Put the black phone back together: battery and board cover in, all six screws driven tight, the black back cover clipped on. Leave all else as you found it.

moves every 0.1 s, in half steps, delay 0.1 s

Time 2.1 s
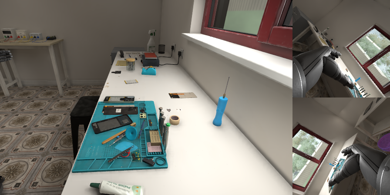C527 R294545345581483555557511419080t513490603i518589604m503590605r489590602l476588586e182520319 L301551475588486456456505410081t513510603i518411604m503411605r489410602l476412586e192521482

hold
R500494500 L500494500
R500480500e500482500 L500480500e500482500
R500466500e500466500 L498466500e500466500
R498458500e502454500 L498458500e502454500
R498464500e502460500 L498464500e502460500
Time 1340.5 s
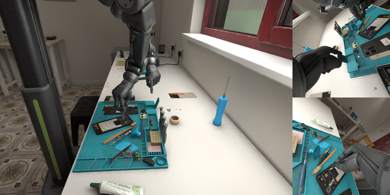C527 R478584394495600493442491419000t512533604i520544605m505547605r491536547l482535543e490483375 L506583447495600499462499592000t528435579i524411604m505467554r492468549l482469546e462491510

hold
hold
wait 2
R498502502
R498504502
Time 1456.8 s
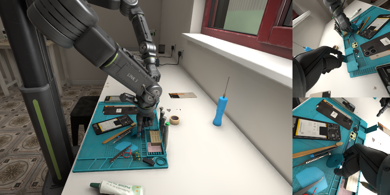C527 R495600378484592466512536592018t512517604i513558605m505537562r492534556l482532550e460500338 L505583447495600499462499592000t528435579i524411604m505467554r492468549l482469546e473488515

Ri499505501
Ri499506501
hold
Ri499507501
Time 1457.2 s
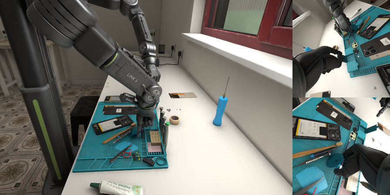C527 R495600378484593466512536592018t512517604i513558605m505537562r492534556l482532550e460500338 L505583447495600499462499592000t528435579i524411604m505467554r492468549l482469546e473488515

hold
R498504498502502498500i499508501
R499502496509508495500
R497502495515512494500i499509501
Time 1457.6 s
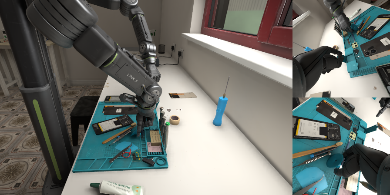C527 R494600378484593468514535593018t512517604i513559605m505537562r492534556l482532550e460499337 L505583447495600499462499592000t528435579i524411604m505467554r492468549l482469546e473488515

R497504495520516491500
R497504495520516491500i498509501
R499506496515512492500i498509501
R498506498511508496500i498510501
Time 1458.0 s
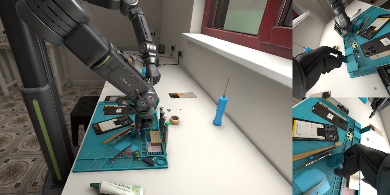C527 R494601377486597479522524594018t512517604i513559605m505537562r492534556l482532550e457498335 L505583447495600499462499592000t528435579i524411604m505467554r492468549l482469546e473488515

R500506498i498510501
hold
Ri498511501
hold
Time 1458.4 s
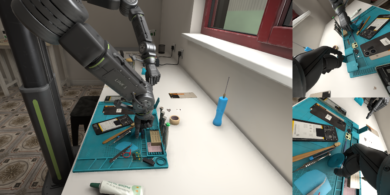C527 R494601377486597482524521595018t512517604i513559605m505537562r492534556l482532550e457498335 L505583447495600499462499592000t528435579i524411604m505467554r492468549l482469546e473488515

hold
Ri497512501
hold
hold
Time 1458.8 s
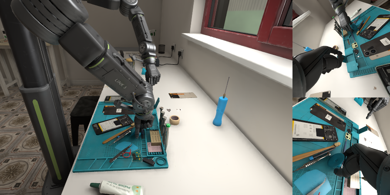C527 R494601377486597482524521595018t512517604i513559605m505537562r492534556l482532550e457498335 L505583447495600499462499592000t528435579i524411604m505467554r492468549l482469546e473488515

R500502502i497513500
R500500502
Ri497513500
R499500504
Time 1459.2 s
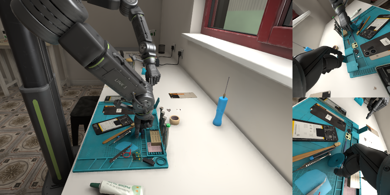C527 R494601377486597482524521595019t512517604i512561605m505537562r492534556l482532550e457497335 L505583447495600499462499592000t528435579i524411604m505467554r492468549l482469546e473488515

hold
hold
R499500504
hold
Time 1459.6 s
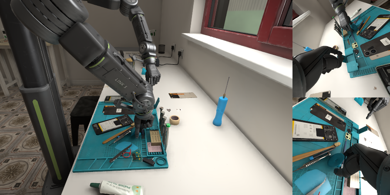C527 R494600377486597482524521595019t512517604i512562605m505537562r492534556l482532550e457497335 L505583447495600499462499592000t528435579i524411604m505467554r492468549l482469546e473488515

hold
Ri499510500
Ri499509500
R499500504
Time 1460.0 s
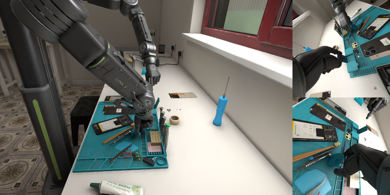C527 R494600377486597482524521595020t512517604i512563605m505537562r492534556l482532550e457497335 L505583447495600499462499592000t528435579i524411604m505467554r492468549l482469546e473488515

R499498504i499508501
R497498506i500507501
Ri500506501
R495500505i500504500
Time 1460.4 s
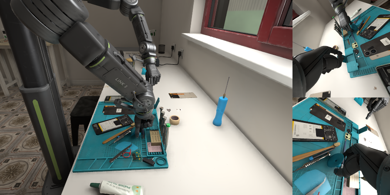C527 R494600377486597482524521595021t512517604i512565606m505537562r492534556l482532550e457497335 L505583447495600499462499592000t528435579i524411604m505467554r492468549l482469546e473488515

R495500503
Ri500503500
Ri500502500
Rt501505500i501493500
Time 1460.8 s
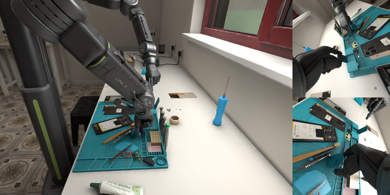C527 R494600378486597482524521595021t512517604i512565606m505537562r492534556l482532550e457497335 L506583447495600499462499592000t528435579i524411604m505467554r492468549l482469546e473488515

Rt500511500i501486500
Ri501485499
Rt501504499i501493498r500500499
Rt501506498i501493498m500500497r500500498l501501498
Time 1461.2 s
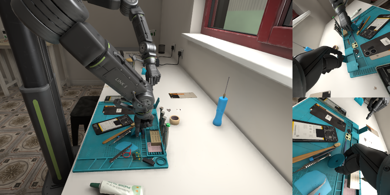C527 R494600378486597482524521595008t512524605i513554606m505537562r492534555l482532550e457497335 L506583447495600499462499592000t528435579i524411604m505467554r492468549l482469546e473488515

Rt501508498r500500497
hold
Rm500500497r500500498l500500498
Rr500500498l500500498
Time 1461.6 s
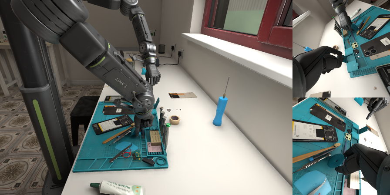C527 R494600378486597482524521595007t513526604i513554606m505537559r492534553l482533548e457497335 L506583447495600499462499592000t528435579i524411604m505467554r492468549l482469546e473488515

Rm500500497r500500498
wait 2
R498496502r500501499l500501499
R498494502
R498490500504500499500
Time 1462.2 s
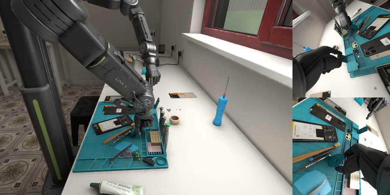C527 R494600378486597482524521595006t513526604i513554606m505537556r492534551l482534546e457497335 L506583447495600499462499592000t528435579i524411604m505467554r492468549l482469546e473488515

R496490499507500495500
R494490497513500494500
R494494497515498492500
R495496495521498493500
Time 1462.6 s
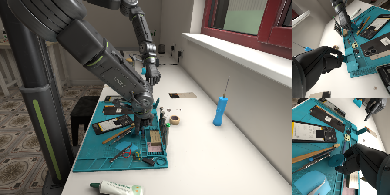C527 R494599377488598486525517596006t513526604i513554605m505537556r492535550l482534545e455496334 L506583447495600499462499592000t528435579i524411604m505467554r492468549l482469546e473488515

R495498493526498492500
R495498491532498491500
R495498491536498489500
R495500491540496488500
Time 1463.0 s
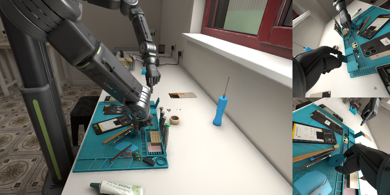C527 R493599377493600500524502597006t513527604i513553605m505537556r492535550l482534545e452497333 L506583447495600499462499592000t528435579i524411604m505467554r492468549l482469546e473488515

R496500489542496488500
R496500489544496491500e468554513
R496498487544498493500e467562519
R496500489539498496500e470564526
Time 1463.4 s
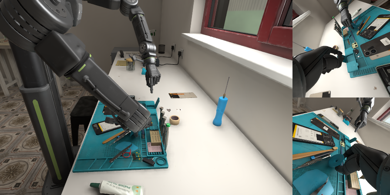C527 R493599376498597523521478595006t513527604i513553605m505537556r492535550l482534545e447505335 L505583447495600499462499592000t528435579i524411604m505467554r492468549l482469546e473488515

R495500491535498497500e477564529
R495502493529498498500e487556530
R495504493524498500500
R497504495520498501500
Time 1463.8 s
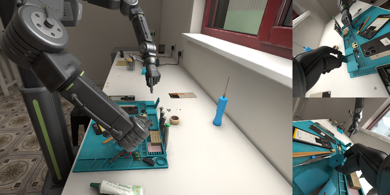C527 R493599375499591542519459589006t513527604i513553605m505537556r492535550l482534545e444514339 L505583447495600499462499592000t528435579i524411604m505467554r492468549l482469546e473488515

R496506497516498501500e504538529
R498506500
R498506502504500501500
hold
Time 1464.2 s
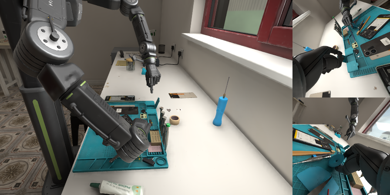C527 R493600374499587549519452586006t513527604i513553605m505537556r492535550l482534545e444518342 L506583447495600499462499592000t528435579i524411604m505467554r492468549l482469546e473488515

R498500502
hold
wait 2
Rt500503499i500497499
Rt500499500i500499500
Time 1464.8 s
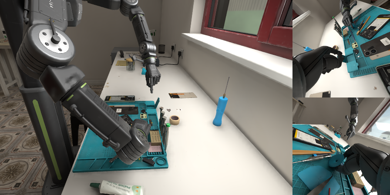C527 R492600374498587549519452586006t513527604i513553605m505537556r492535550l482534545e444519343 L506583447495600499462499592000t528435579i524411604m505467554r492468549l482469546e473488515

Ri500501500
Rt500498500i500502500
Rt500498500i500503500
Rt500497500i500503500
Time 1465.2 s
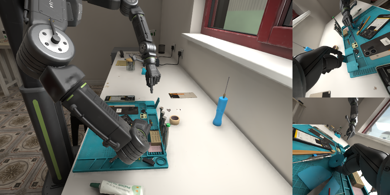C527 R492600374498587549519452586009t513524604i513555605m505537556r492535550l482534545e444519343 L505583447495600499462499592000t528435579i524411604m505467554r492468549l482469546e473488515

Rm500500501r500500501l500500501
Rm500500502r500500502l500499502
Rt500499500m500501503r500499504
Rm500501503l500499503
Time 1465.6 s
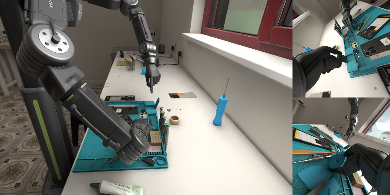C527 R492600374498587549519452586012t512522604i513558606m505537558r492534552l482534547e444519343 L506583447495600499462499592000t528435579i524411604m505467554r492468549l482469546e473488515

R498498502498500500500m500501503l501499502
R497498504494498499500r500500502l501499502
R497498504490494498500l500500501
R497498504486492498500m500499501l500500501
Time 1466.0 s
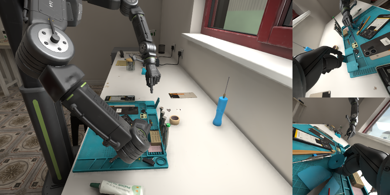C527 R493600374498588547518454587013t512522604i513558606m506538561r492534555l482532549e444518342 L505583447495600499462499592000t528435579i524411604m505467554r492468549l482469546e473488515

R499496504482490499500
R499496504480490499500
R499496506478488499500m500500501
R499496506476488498500
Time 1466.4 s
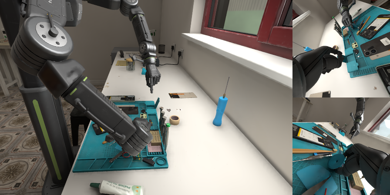C527 R493600374496593538513463592013t512522604i513558606m506537561r492534555l482533550e445514340 L506583447495600499462499592000t528435579i524411604m505467554r492468549l482469546e473488515

R499496508472486498500
R499496508468484497500
R499496508466482497500
R499496508464480496500
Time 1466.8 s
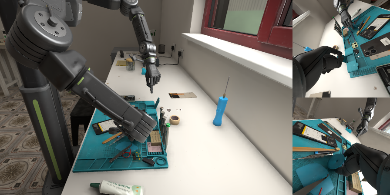C527 R493601375494598521504479598013t512522604i513558606m506537562r492534555l482533550e447509337 L505583447495600499462499592000t528435579i524411604m505467554r492468549l482469546e473488515

R499496508462480496500
R498496510462480498500
R498498510462480498500
R501498508462480496500
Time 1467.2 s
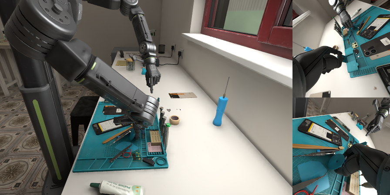C527 R493600376494600500493500600013t512522604i513558606m506537562r492534555l482533550e450505336 L506583447495600499462499592000t528435579i524411604m505467554r492468549l482469546e473488515

R499498508464482496500
R499498508468484497500
R499498508470486497500
R499498506474486498500
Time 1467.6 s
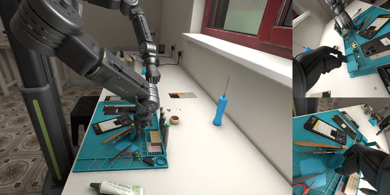C527 R493601376496598481484519597013t512522604i513558606m506537562r492534555l482533550e454503336 L506583447495600499462499592000t528435579i524411604m505467554r492468549l482469546e473488515

R499498506476488498500
R497500506480488499500
R497500506482490499500
R497500506484492498500
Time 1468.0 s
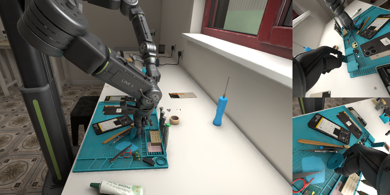C527 R493601376499595469477530593013t512522604i513558606m506537562r492534555l482533550e455504337 L506583447495600499462499592000t528435579i524411604m505467554r492468549l482469546e473488515

R497498504488494498500
R498498502492496499500
R498498502
hold
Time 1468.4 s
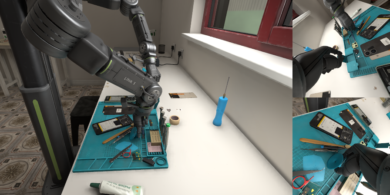C527 R493601376500593463475535590013t512522604i513558606m506537562r492534555l482533550e456505338 L506583447495600499462499592000t528435579i524411604m505467554r492468549l482469546e473488515

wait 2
R496500499
Rt500503500i500496500
Rt500505500i500494500
Ri500494500
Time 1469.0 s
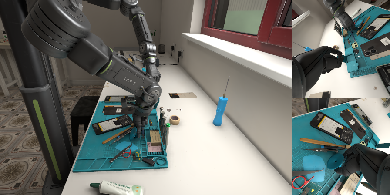C527 R493601376500593463475536590010t512523604i513555606m506537562r492534555l482533550e456505338 L506583447495600499462499592000t528435579i524411604m505467554r492468549l482469546e473488515

Rt500501500i500498500
Rt501505499i501495498m500500499r500500499l500500499
Rm500500497r500500497l500500498
Rt501507498i501493498
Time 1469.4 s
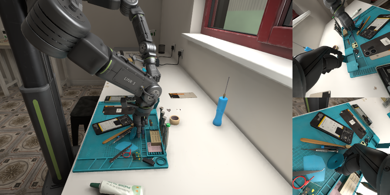C527 R493601376500593463475536590008t513524605i513553605m506537561r492534554l482533549e456505338 L506583447495600499462499592000t528435579i524411604m505467554r492468549l482469546e473488515

Rm500500497l501500498
Rm500500497r500500498l501501498
Rt500507499
Ri501493498m500500498r500501498
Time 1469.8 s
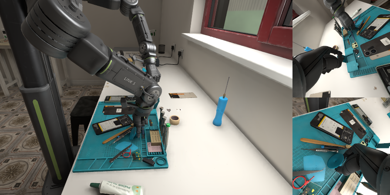C527 R493601376500593463475536590007t513525604i513553605m506537557r492534552l483533546e456505338 L506583447495600499462499592000t528435579i524411604m505467554r492468549l482469546e473488515

Rl500501499
hold
hold
R496496501
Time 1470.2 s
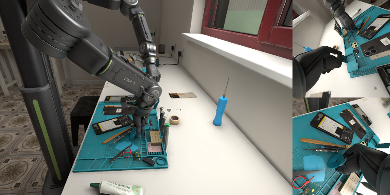C527 R493601376500593463475536590007t512525605i513552605m506537556r492535551l482534546e456505338 L506583447495600499462499592000t528435579i524411604m505467554r492468549l482469546e473488515

R496494501
R496492501500496500500
R496490501500490500500
R496492501502486500500
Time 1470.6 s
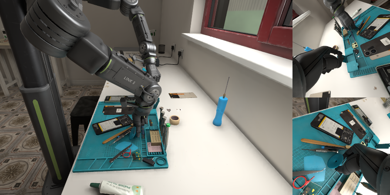C527 R492600376501593463473535590006t512526605i513552605m506537556r492535551l482534546e456504338 L506583447495600499462499592000t528435579i524411604m505467554r492468549l482469546e473488515

R496494501502482500500
R495496503502480500500
R495498503502476500500
R493498505502472500500
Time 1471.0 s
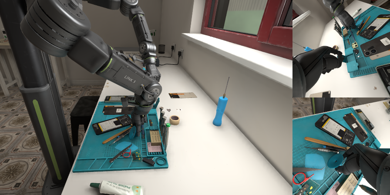C527 R492599377505593465464534587006t512526605i513552605m506537556r492535551l482534546e456504338 L506583447495600499462499592000t528435579i524411604m505467554r492468549l482469546e473488515

R491498503502468500500
R491498503504464501500
R491498503504462503500
R491498503504460503500
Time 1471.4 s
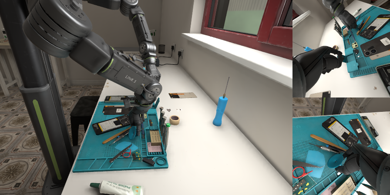C527 R491599377511594468448533579006t512526605i513552605m506537556r492535551l482534546e457504338 L506583447495600499462499592000t528435579i524411604m505467554r492468549l482469546e473488515

R491498503502460502500
R493498503502462500500
R493498503502464502500
R493498503502468502500
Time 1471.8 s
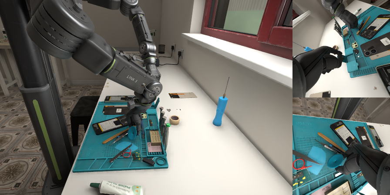C527 R491599377516595472432531566006t512526605i513552605m506537556r492535551l482534546e457505339 L506583447495600499462499592000t528435579i524411604m505467554r492468549l482469546e473488515

R493498503502470502500
R493500503502474502500
R493502503502478502500
R495502503502482500500
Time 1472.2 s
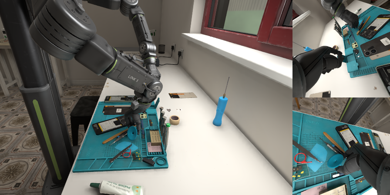C527 R490600378519595476422529555006t512526605i513552605m506537556r492535551l482534546e458506340 L506583447495600499462499592000t528435579i524411604m505467554r492468549l482469546e473488515

R496502501502484500500
R496504501
R498504502500494500500
R498504502
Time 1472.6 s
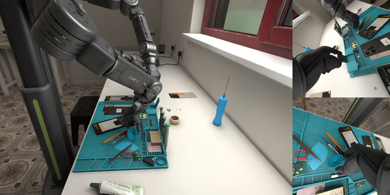C527 R490600378520596478418529550006t512526605i513552605m506537556r492535551l482534546e458507340 L506583447495600499462499592000t528435579i524411604m505467554r492468549l482469546e473488515

hold
hold
hold
Rt501505498i501496499r500500499
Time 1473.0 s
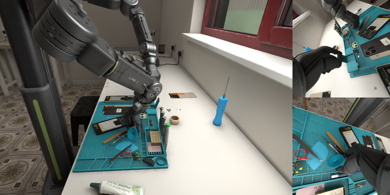C527 R490601378520595478418529549006t512526605i513552605m506537556r492535551l482534546e458507340 L506583447495600499462499592000t528435579i524411604m505467554r492468549l482469546e473488515

Rt500502500i500499500
Rt500499500i500501500r500500501
Rt500498500i500501500r500500501
Rt500498500i500502500
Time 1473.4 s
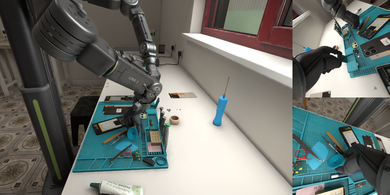C527 R490601378520595478418529549008t512524605i513553605m506537556r492534551l482534545e458507340 L506583447495600499462499592000t528435579i524411604m505467554r492468549l482469546e473488515

Rt500498500i500503500
Rt500497500i500505500
Rt500497500i499506500
Ri499507500
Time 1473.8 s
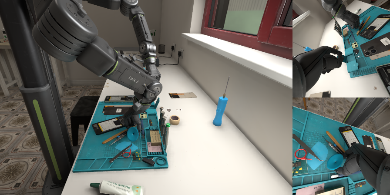C527 R490601378520596478418529549012t512521605i513554605m506537556r492534551l482534545e458507340 L506583447495600499462499592000t528435579i524411604m505467554r492468549l482469546e473488515

hold
Ri499507501
hold
R498498502i499507501
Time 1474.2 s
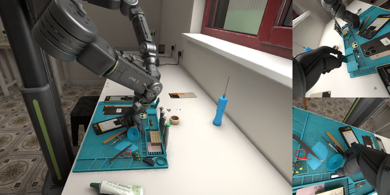C527 R490600378520596478418528549013t512520605i513556604m506537556r492534551l482534545e458507340 L506583447495600499462499592000t528435579i524411604m505467554r492468549l482469546e473488515

R495490503i499507501
R493478507i499507501
R492464513i500504501
R491454517i500499500m500500501l500500501
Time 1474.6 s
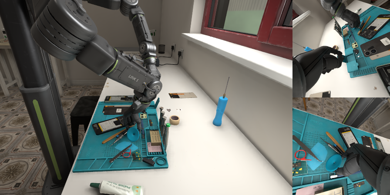C527 R489598379520595478418529549017t512520605i512562606m506537556r492534551l482534545e458505339 L506583447495600499462499592000t528435579i524411604m505467554r492468549l482469546e473488515

R490442523i500496500m500500503r500500502l500499502
R488436524500502500500i500495500m500499504
R488440524504510501500t500501500m500499504r499500503l500499502
R487454520508520499500m500500502l500499502
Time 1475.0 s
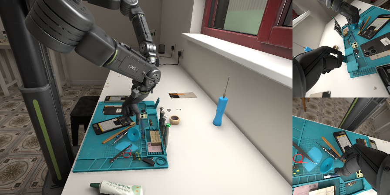C527 R488589382520595478419529551015t512520605i512558606m506536560r492534553l482533548e458501337 L506583447495600499462499592000t528435579i524411604m505467554r492468549l482469546e473488515

R487472516512530500500m500500502l500499502
R488484514516538499500r500500501l500500501
R488492512518542501500r500500501l500500501
R488494512518546499500
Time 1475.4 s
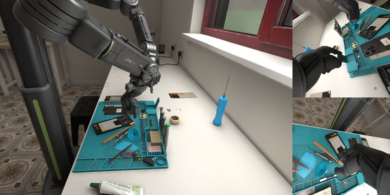C527 R486585385517597482430524567014t512521605i512558606m506536562r491534555l482533549e456496334 L506583447495600499462499592000t528435579i524411604m505467554r492468549l482469546e473488515

R486496510518546499500
R486496512518546499500t500504500i500495500
R486496510518546499500t501506500i501493500
R486496512520546499500t501506500i501493500
